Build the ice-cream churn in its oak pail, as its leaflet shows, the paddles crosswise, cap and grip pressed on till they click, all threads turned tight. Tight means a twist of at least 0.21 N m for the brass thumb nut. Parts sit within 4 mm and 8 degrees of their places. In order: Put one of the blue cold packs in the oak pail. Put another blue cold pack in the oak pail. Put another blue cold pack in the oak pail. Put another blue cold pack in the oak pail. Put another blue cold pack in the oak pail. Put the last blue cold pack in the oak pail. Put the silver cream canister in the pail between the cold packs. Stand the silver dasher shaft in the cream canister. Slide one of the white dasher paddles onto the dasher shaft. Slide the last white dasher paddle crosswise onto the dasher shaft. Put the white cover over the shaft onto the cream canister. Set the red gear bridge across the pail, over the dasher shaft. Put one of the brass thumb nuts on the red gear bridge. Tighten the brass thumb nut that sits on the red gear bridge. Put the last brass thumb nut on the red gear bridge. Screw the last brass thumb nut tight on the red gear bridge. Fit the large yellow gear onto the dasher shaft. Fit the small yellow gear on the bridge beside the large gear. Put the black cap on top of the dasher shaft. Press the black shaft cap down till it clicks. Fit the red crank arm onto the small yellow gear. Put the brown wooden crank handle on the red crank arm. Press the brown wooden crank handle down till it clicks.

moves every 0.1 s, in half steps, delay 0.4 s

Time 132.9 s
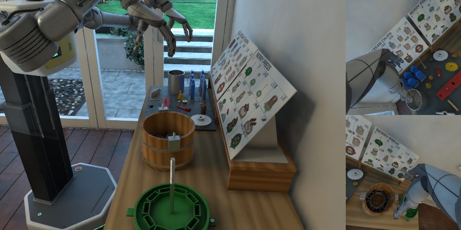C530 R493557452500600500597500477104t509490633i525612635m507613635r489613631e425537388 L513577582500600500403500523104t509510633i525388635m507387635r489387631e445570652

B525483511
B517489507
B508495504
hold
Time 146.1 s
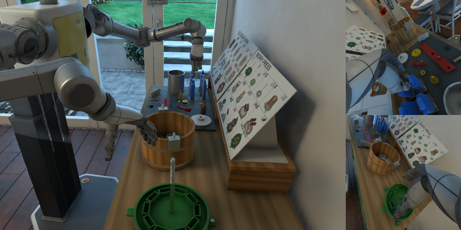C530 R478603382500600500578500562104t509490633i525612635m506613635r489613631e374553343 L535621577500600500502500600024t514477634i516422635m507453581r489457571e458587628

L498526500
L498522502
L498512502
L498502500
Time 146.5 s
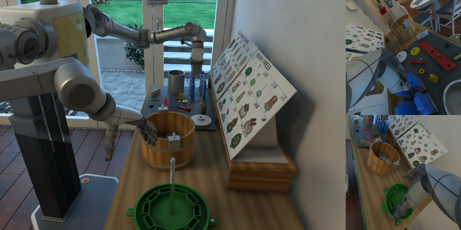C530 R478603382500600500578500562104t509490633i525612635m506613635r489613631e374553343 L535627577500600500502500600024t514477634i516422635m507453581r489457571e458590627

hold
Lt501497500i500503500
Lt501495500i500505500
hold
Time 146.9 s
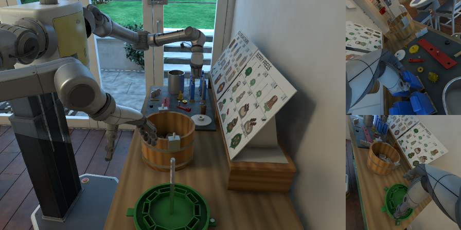C530 R478603382500600500578500562104t509490633i525612635m506613635r489613631e374553343 L535632577500600500502500600024t514477634i516422635m507453581r489457571e457592626

Lt501496500i500505500
Lt501497500i500505500
Lt501497500i500505500
Lt501497500i500505500
Lt501497500i500503500
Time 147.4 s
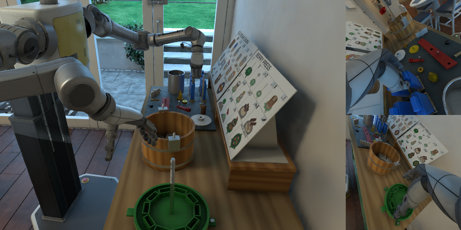C530 R478603382500600500578500562104t509490633i525612635m506613635r489613631e374553343 L535632576500600500502500600018t515473634i517425635m507453580r489457571e457592626

Lt500499500
Lt500495499i500506498m500500498r500499499
Lt500491498i501511497m500500496r500500497
Lt501489497i502512496
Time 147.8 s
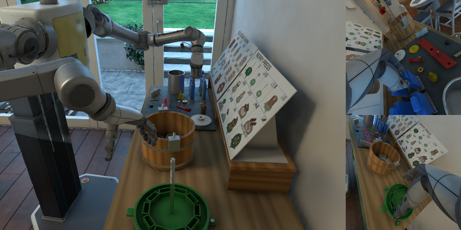C530 R478603382500600500578500562104t509490633i525612635m506613635r489613631e374553343 L535632576500600500502500600012t515470634i517430636m507453580r489457571e457592626

Lt501488497m500500497r500500497
Lt501488497m500500497r500500497
Lt501488497i501511497m500500497r500500497
Lt501488497m500500497r500500497
Lt501488497m500500497r500499497
L498494500t501488497m500500497r500499497
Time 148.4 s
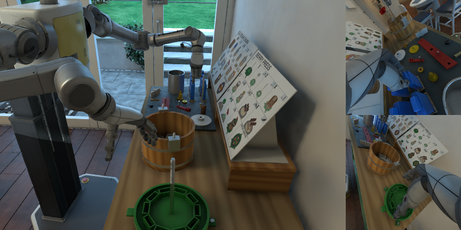C530 R478603382500600500578500562104t509490633i525612635m506613635r489613631e374553343 L535632576500600500502500600011t515469634i517432635m507452577r489457568e457592626

L496484498t501488497m500500497r500499497
L492470488t501488497m500500497
L487460474t501488497m500500497r500499498
L479450455498498500500t501488497m500499498
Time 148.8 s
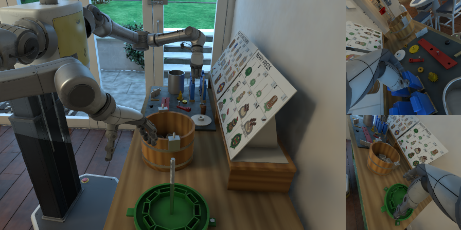C530 R478603382500600500578500562104t509490633i525612635m506613635r489613631e374553343 L535632576500600500502500600011t515469634i516432635m507452573r489456565e457592626

L474442439498496500500t501489497r500498499
L466438421500496500500t501489497m500499499
L459440403500494500500t501489497
L455442391498494500500t501489497
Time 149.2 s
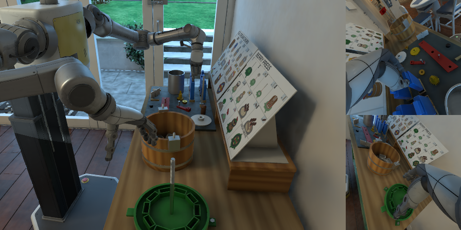C530 R478603382500600500578500562104t509490633i525612635m506613635r489613631e374553343 L534627574500600500502500600011t515469634i516432635m507452569r489455562e458590627

L453442387498494502500t500489497
L453442387498494502500t500489497
L451442387498494500500t500489497e549504453
L451442389498494500500t500489497e556502444
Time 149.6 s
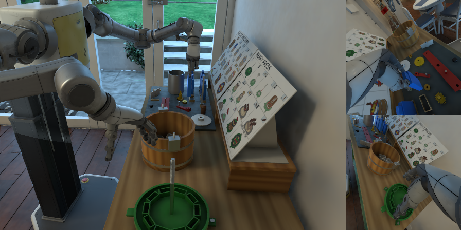C530 R478603382500600500578500562104t509490633i525612635m506613635r489613631e374553343 L528615558500600501499499600012t515469634i516432635m507451568r489453560e460589626

L451442389498494500500t500489497e562498436
L453442389498494500500t500489497
L453442389498494500500t500489497
L453442387498494500500t500489497
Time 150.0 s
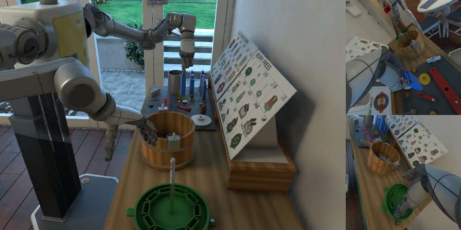C530 R478603382500600500578500562104t509490633i525612635m506613635r489613631e374553343 L518603534500600501494499600012t515469634i516432635m507451568r489453560e468588619

L451442389498494500500t500489497
L451442391498494500500t500489497e561472392
L451442391498494500500t500489497e555468384
L453442389498494500500t500489497
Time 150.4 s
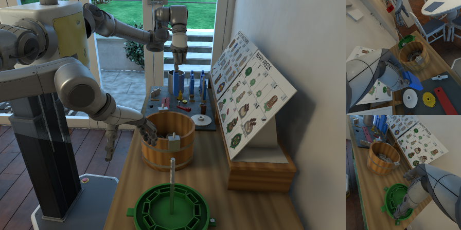C530 R478603382500600500578500562104t509490633i525612635m506613635r489613631e374553343 L509591510500600501490499599012t515469634i516432635m507451568r489453560e482586604

L453444389498494500500t500489497
L453454393498494500500t500489497
L455470401498494500500t500489497
L461494413498494500500t500489497
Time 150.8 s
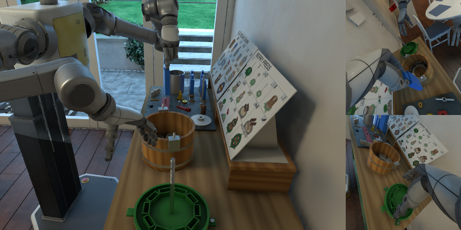C530 R478603382500600500578500562104t509490633i525612635m506613635r489613631e374553343 L499580486500600501486499599012t515469634i516432635m507451567r489453560e495580582

L468522427t500489497
L478552447498498500500t500489497e487540452
L485574468498498500500t500489497
L492580484t500489497
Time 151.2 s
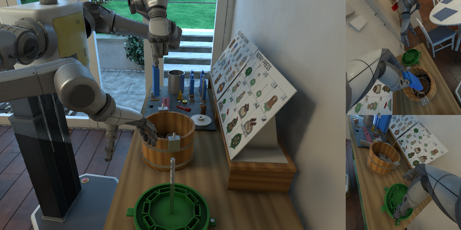C530 R478603382500600500578500562104t509490633i525612635m506613635r489613631e374553343 L490571463500600501481499598012t515469634i516432635m507451567r489453560e502570558

L496574494t500489497
L498558502t499489497
L498540504t499489497
L498520504t499489497
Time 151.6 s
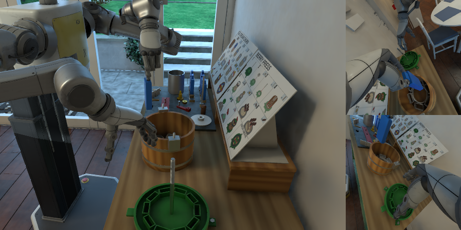C530 R477603382500600500578500562104t509490633i525612635m506613635r489613631e374553343 L485580450499600501479499598012t515469634i516432635m507451567r489453560e501575547

L498506502t499489497
Lt499489497
Lt499489497
Lt499489497
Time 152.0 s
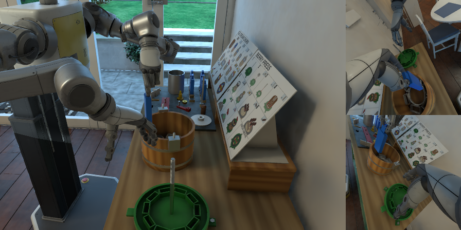C530 R478603382500600500578500562104t509490633i525612635m506613635r489613631e374553343 L484592449499600500479499598012t515469634i516432635m507451567r489453560e498584550

Lt499489497
Lt499489497
L498498504t499489497
Lt499489497
Lt499489497
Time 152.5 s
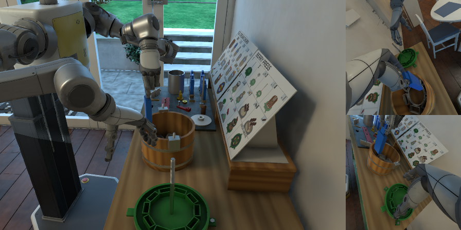C530 R478603382500600500578500562104t509490633i525612635m506613635r489613631e374553343 L484594449500600500479500598012t515469634i516432635m507451567r489453560e497585550

Lt499489497
Lt499489497
L498498504t499489497
L498504504t499489497
L500510502t499489497
L500522502t499489497
L500536502t499489497
L498554502t499489497
L498564500t499489497
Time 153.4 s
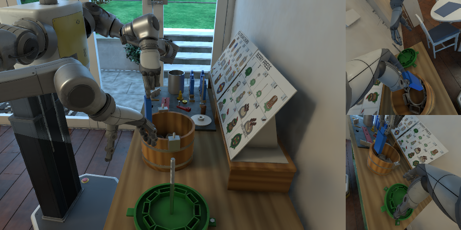C530 R478603382500600500578500562104t509490633i525612635m506613635r489613631e374553343 L484595449500600500479500598012t515469634i516432635m507451567r489453560e497585550

L498570502t498489497
L498570502t498489497
L498564502t498489497
L498556502t498489497
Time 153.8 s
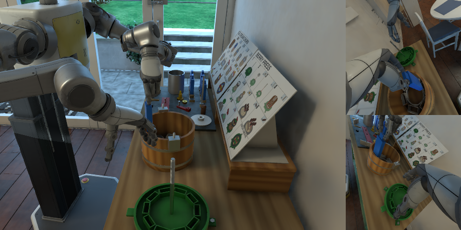C530 R478603382500600500578500562104t509490633i525612635m506613635r489613631e374553343 L485602449500600500479499598012t515469634i516432635m507451567r489453560e495590552

L498546504t498489497
L500536504t498489497
L498530502t498489497
L498526502t498489497
